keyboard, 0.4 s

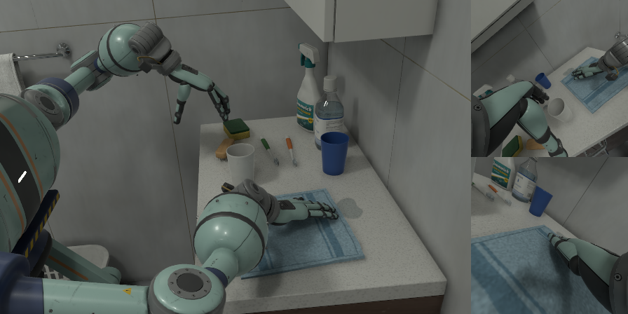R 85 646 768, 11 98 16, 89 -17 43, 31, tips 56 104 74, 27 145 95, 5 156 99, -18 147 95. L -114 417 949, -1 100 1, -100 -1 -5, 96, tips 15 12 123, 21 -106 124, 4 -106 125, -13 -107 122. Camera 1479, -4 49 87, 100 7 0

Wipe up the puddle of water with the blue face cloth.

R> d53 f1 w23 x3 middle -1 -1 1 ring 1 -2 2
